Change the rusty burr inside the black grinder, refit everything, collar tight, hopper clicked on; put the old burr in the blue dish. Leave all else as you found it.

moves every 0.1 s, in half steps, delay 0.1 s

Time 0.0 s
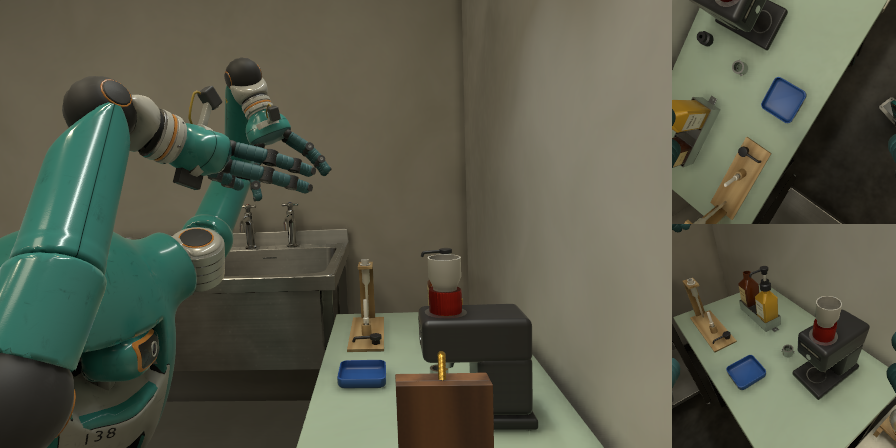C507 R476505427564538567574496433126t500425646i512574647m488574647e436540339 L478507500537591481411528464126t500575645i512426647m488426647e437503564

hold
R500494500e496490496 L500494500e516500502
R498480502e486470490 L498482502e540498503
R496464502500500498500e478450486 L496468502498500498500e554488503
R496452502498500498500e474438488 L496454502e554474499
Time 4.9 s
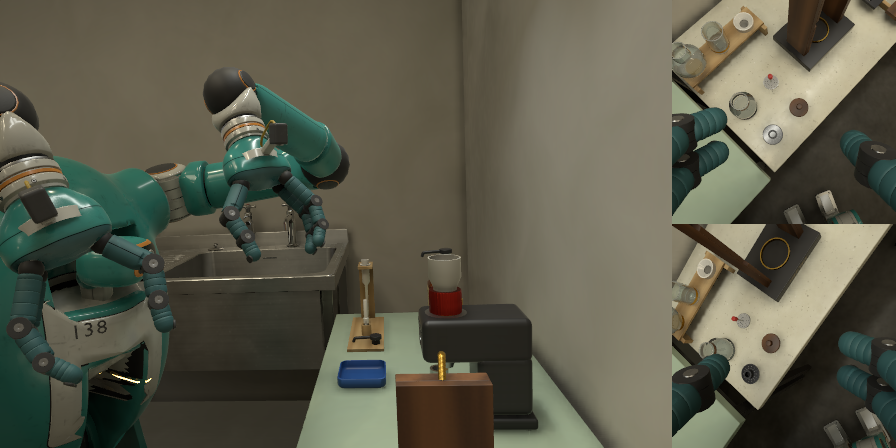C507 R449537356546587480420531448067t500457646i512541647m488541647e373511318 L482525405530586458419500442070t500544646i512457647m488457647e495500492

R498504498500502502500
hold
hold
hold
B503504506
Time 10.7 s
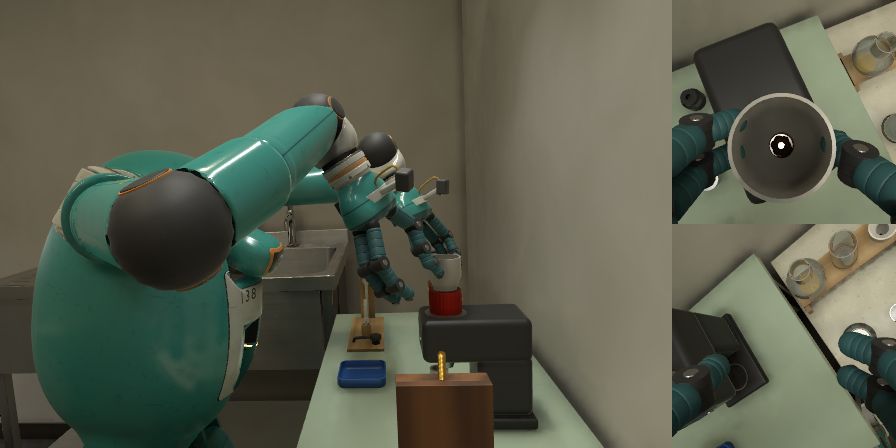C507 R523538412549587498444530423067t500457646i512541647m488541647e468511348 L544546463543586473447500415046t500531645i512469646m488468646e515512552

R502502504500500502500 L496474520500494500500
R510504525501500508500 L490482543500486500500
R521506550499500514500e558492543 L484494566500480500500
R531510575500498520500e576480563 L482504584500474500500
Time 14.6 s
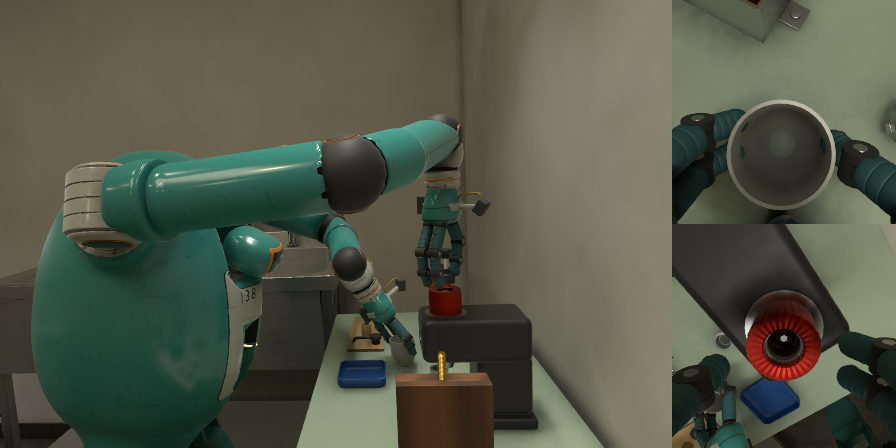C507 R544551463500600500438500421067t500457646i512541647m488541647e504503402 L532603520548586518536500407046t500532645i512470646m488467647e494542583

R502548500 L500498500t500503500i500497500m500497500
R500530500 Lt500503500i500497500m500497500
R500512500 L500496502t500510500i500489500m500490500
L500478500m500493500
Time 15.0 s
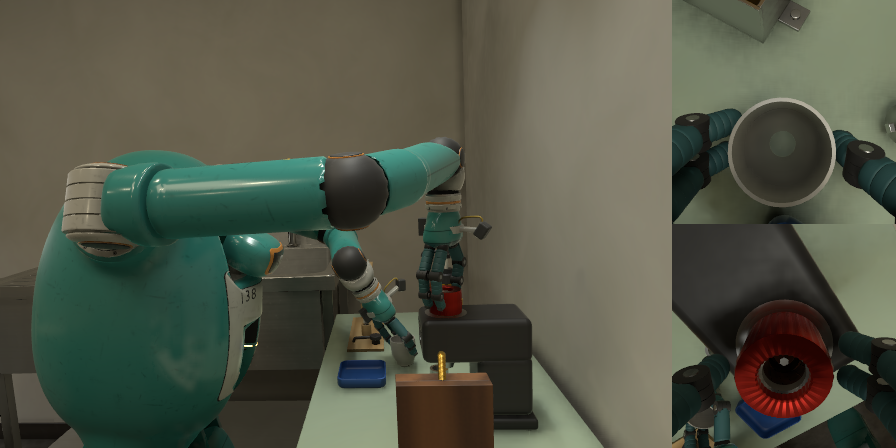C507 R545559463500600500438500421067t500457646i512541647m488541647e504508401 L532603520548586518536500407054t500536645i512466646m488463647e494542583

L500456500
L500430500500506500500i500497500
L500412498500514502500
L500402498500522502500
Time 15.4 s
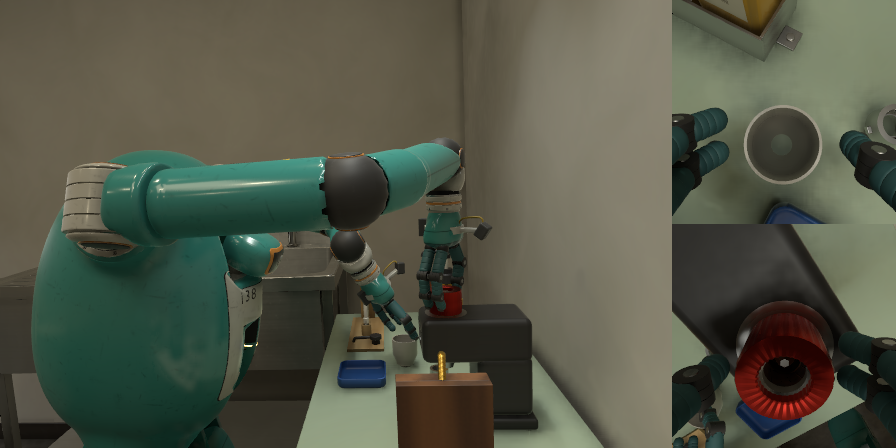C507 R545559463500600500438500421067t500457646i512541647m488541647e504508401 L532591520549586517533500406069t500544645i512458646m488457647e495537584

L500402498500530502500
L500404498500536502500
L500404498500536502500
L500404498500536502500
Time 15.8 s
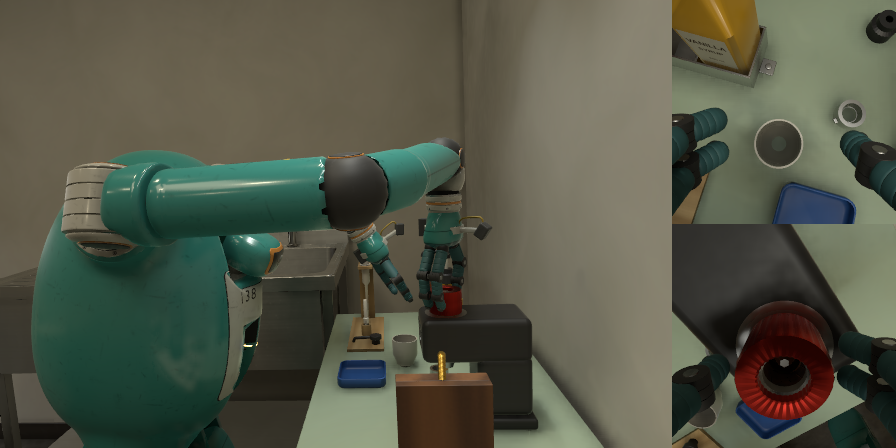C507 R545559463500600500438500421067t500457646i512541647m488541647e504508401 L532569519550586505509500400070t500544645i512458646m488457647e494522590

L500408498500534504500
L500426498500528502500
L502446498500520502500
L502470500500512502500
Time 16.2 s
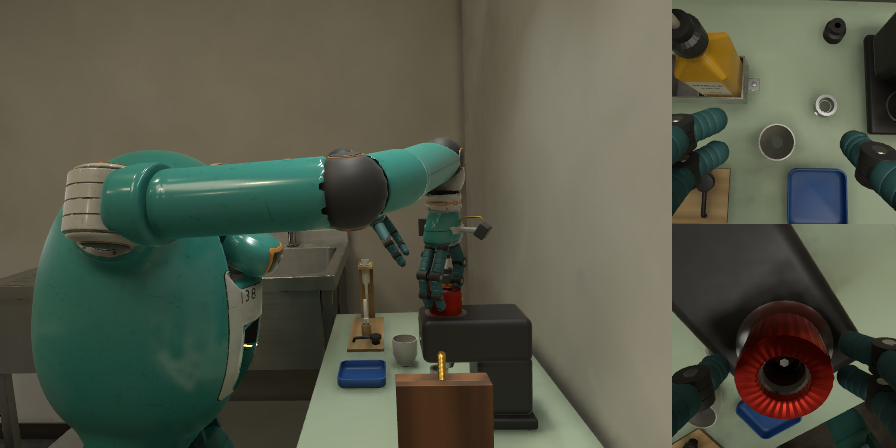C507 R545559463500600500438500421067t500457646i512541647m488541647e504508401 L532551519549587493486500401070t500544645i512457646m488457647e489509595

L500490500
hold
L500500500
Rt500502500i500497500m500497500
Rt500511500i500489500m500489500
Rt500512500i500488500m500488500
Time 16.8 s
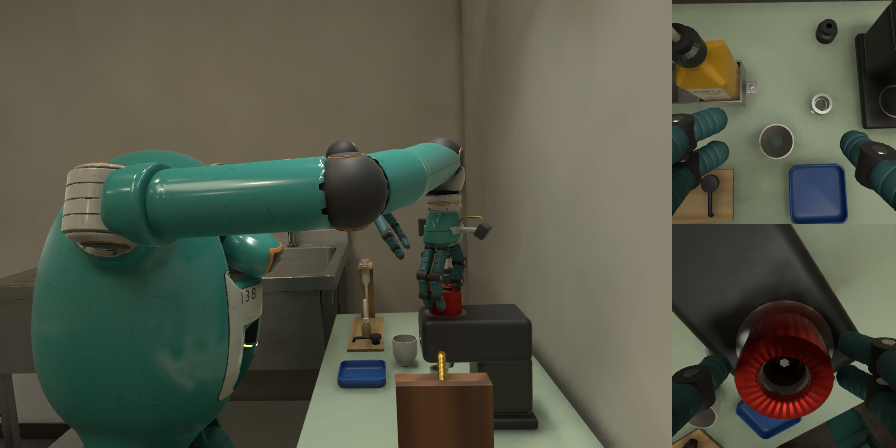C507 R545559463500600500438500421065t500458646i512540647m488540647e504508401 L532548519548587492483500402070t500544645i512457646m488457647e488507596

Rt500512500i500488500m500488500
Rt500503499i500498499m500498499
Rt500517495i500489497m500488497
Rt500530489i500479494m500478494
Rt500535486i500475492m500473492
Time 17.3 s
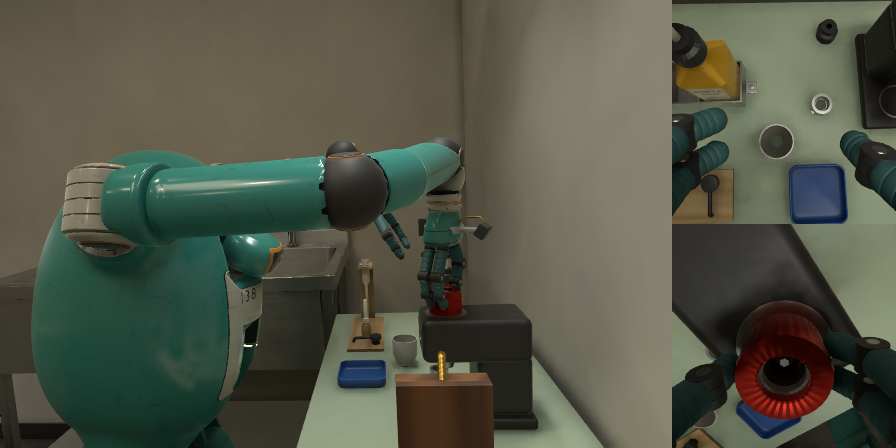C507 R545559463500600500438500421049t500466646i512532646m488532646e504508401 L532548519548587492483500402070t500544645i512457646m488457647e488507596

hold
R498498498500492500500t500535486i500473492m500471491
R498498498500478500500
R500498498500458500500
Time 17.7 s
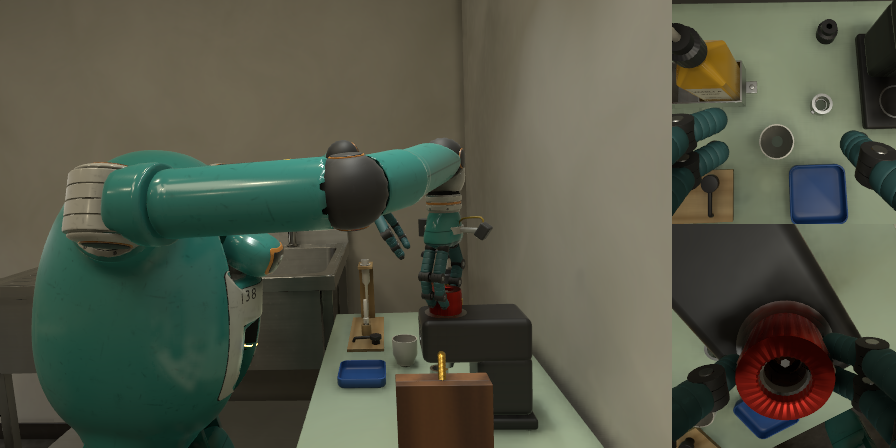C507 R545559463500600500442500419046t500468645i512531646m488531646e504508401 L532548519548587492483500402070t500544645i512457646m488457647e488507596

R500498498500440498500
R498498498502420498500
R500498498502404498500 L500500500
R500498498500398498500
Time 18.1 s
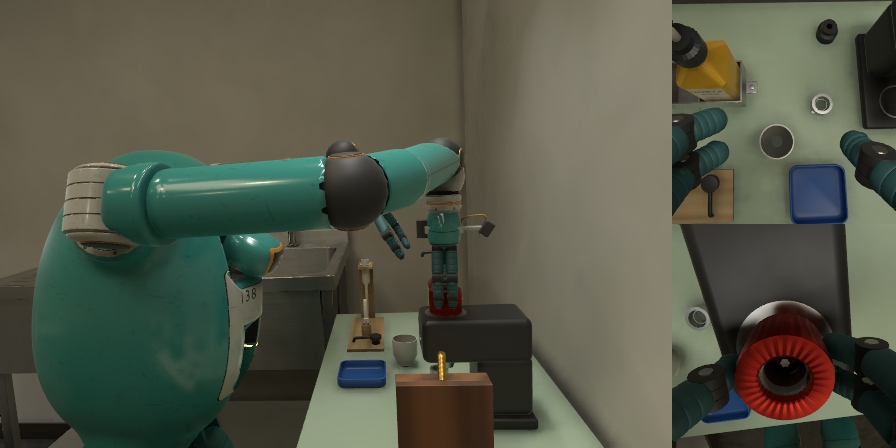C507 R545559463500600500488500401046t500468645i512530646m488531646e504508401 L532548519548587492483500402070t500544645i512457646m488457647e488507596

R500498498500398498500
R500498498500396500500
R500498496500398500500
R500498496500398498500
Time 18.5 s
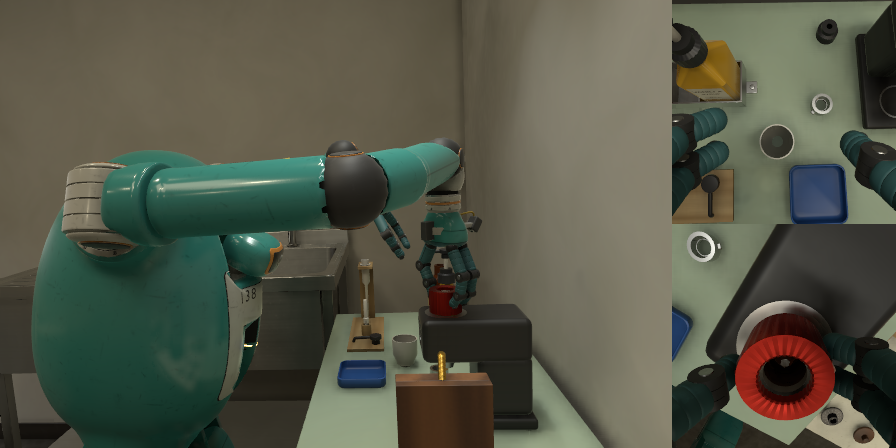C507 R544559464500600500561500421046t500468645i512531646m488531646e504508401 L532548519548587492483500402070t500544645i512457646m488457647e488507596

R502498496500396498500
R502498496500398500500
R502498496500398500500
R502498496500396498500
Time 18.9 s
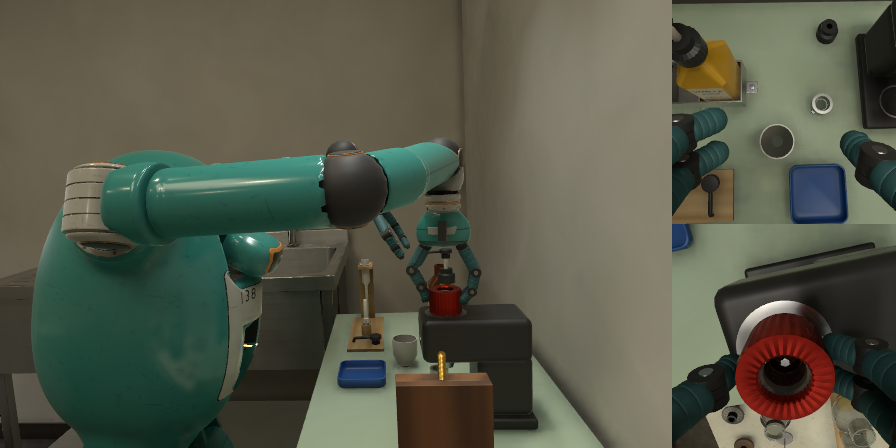C507 R544559464500600500599500486046t500468645i512531646m488531646e504508401 L532548519548587492483500402070t500544645i512457646m488457647e488507596

R502498496500398498500
R504498498500398500500
R504498498500402500500
R504498498502432498500
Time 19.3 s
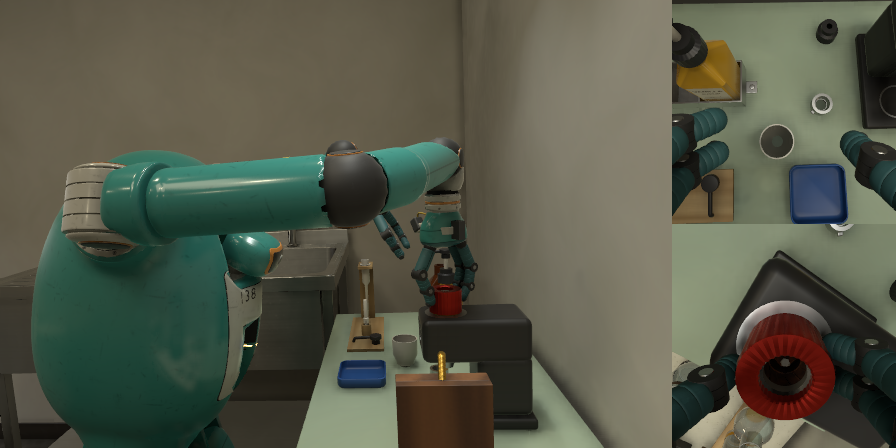C507 R544559463499600500581501559046t500468645i512531646m488531646e504508401 L532548519548587492483500402070t500544645i512457646m488457647e488507596

hold
R504498498500494500500
hold
hold
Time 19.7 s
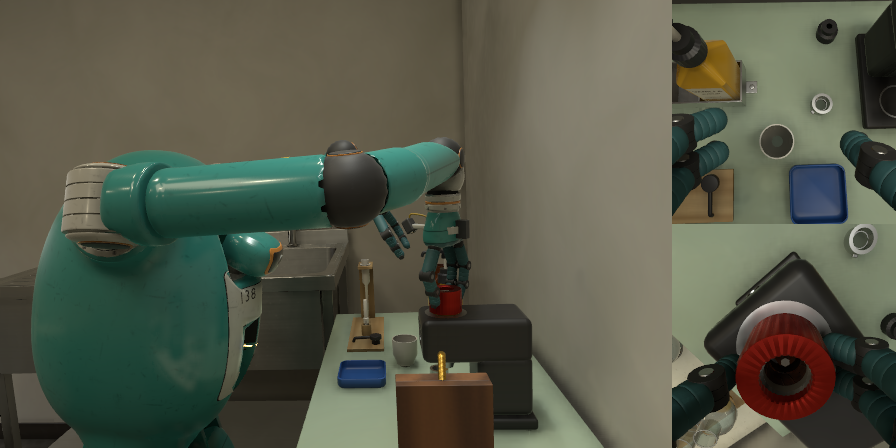C507 R544559463499600500566501575046t500468645i512531646m488531646e504508401 L532548519548587492483500402070t500544645i512457646m488457647e488507596

R500500500500500500500
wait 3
Rt500533487i500474492m500473492
R502500500500504500500t500517496i500487497m500486497
R504498498500510498500t500499500i500500501m500500501
R504498498500522498500t500498500i500502500m500502500
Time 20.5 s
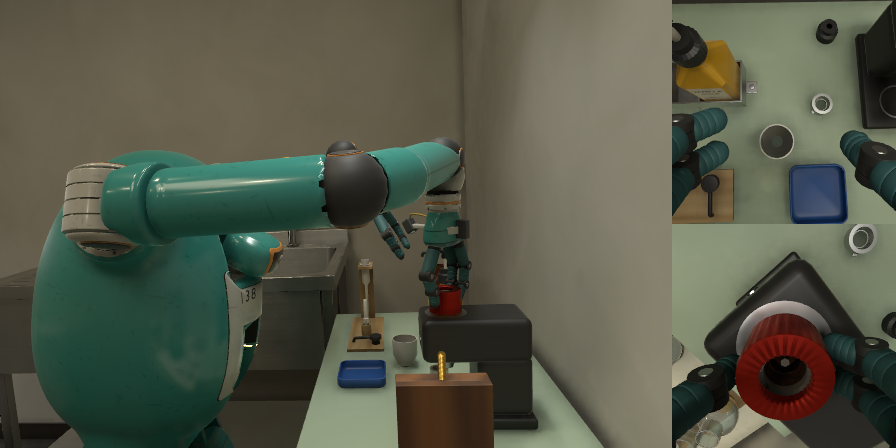C507 R544559463499600500568501573047t500467645i512531646m488532646e504508401 L532548519548587492483500402070t500544645i512457646m488457647e488507596

R504500498500538500500t500498500i500503500m500503500
R502500498500562500500t500498500i500504500m500504500
R500500500500582502500t500498500i500503500m500504500
R500500502500594502500t500498500
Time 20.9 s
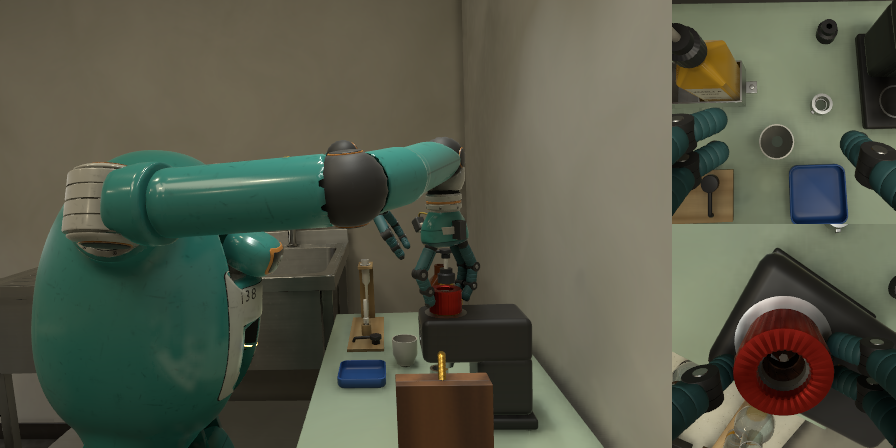C507 R545559463500600500590500543055t500463645i512535647m488535647e504507401 L532548519548587492483500402070t500544645i512457646m488457647e488507596

R498500502500600500500
R498500500500600500500
R500500500500600502500i500501500
R500500500500600502500
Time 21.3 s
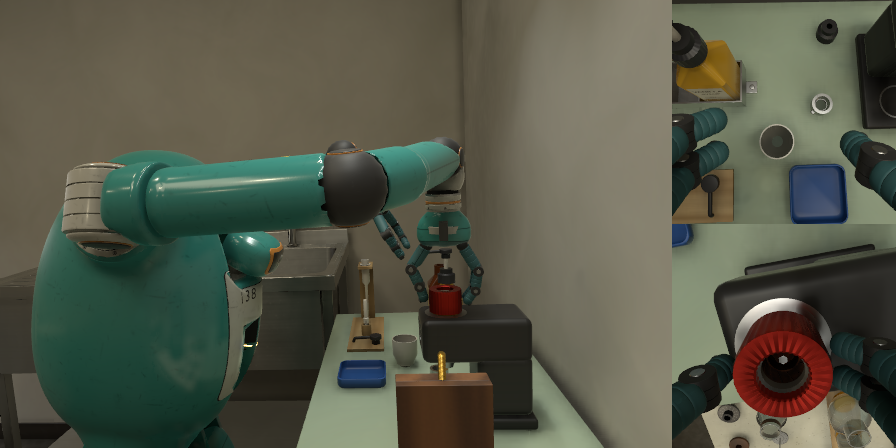C507 R544559463500600500595500470058t500462645i512536647m488537647e504507401 L532548519548587492483500402070t500544645i512457646m488457647e488507596

R500500500500600500500i500501500
R500498500500602500500
R500498500500602502500
R500500500500600502500
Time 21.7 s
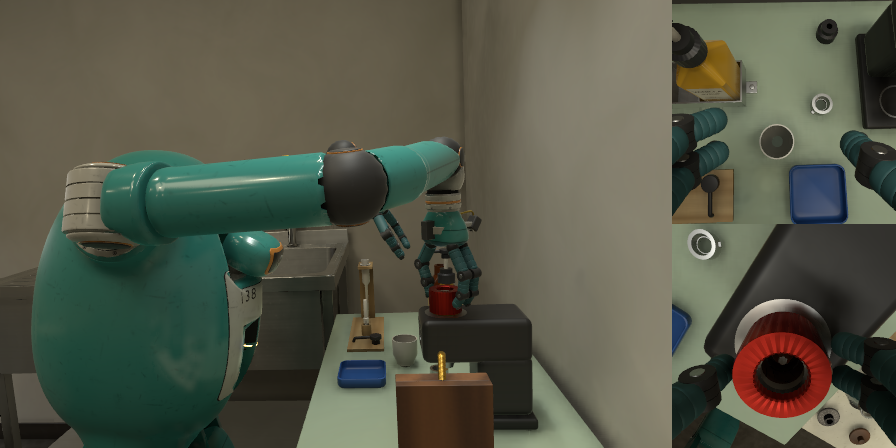C507 R544559463500600500547500412058t500462645i512537647m488537647e504507401 L532548519548587492483500402070t500544645i512457646m488457647e488507596

R500502500500600500500
R500500500500600500500
R500500500500600502500
R500500500500602502500
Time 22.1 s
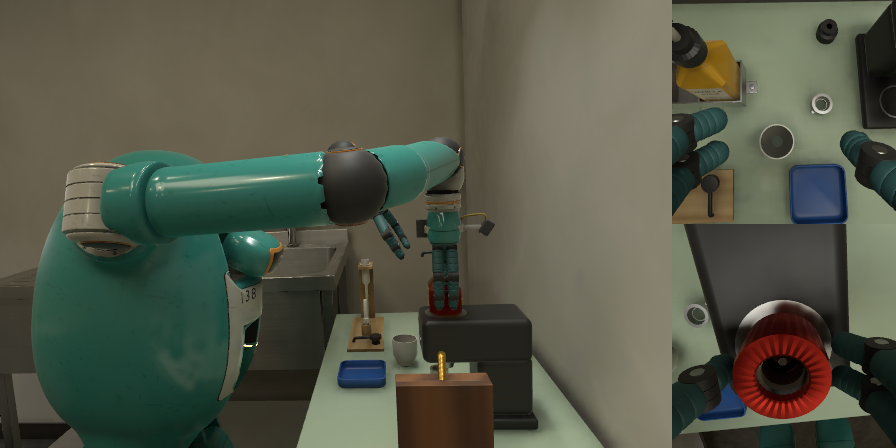C507 R545559463500600500472500404058t500462645i512537647m488537647e504507400 L532548519548587492483500402070t500544645i512457646m488457647e488507596

R500500502500602502500
R500500500500600502500
R500500500500600500500
R500500500498600500500e500506502
